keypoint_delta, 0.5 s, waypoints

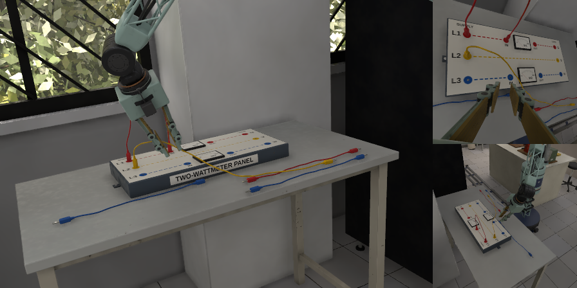R -177 383 1246, 23 88 42, 92 -34 20, 30. Camera 521, -3 30 95, 100 9 0

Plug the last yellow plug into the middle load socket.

R603507520562504443530488485
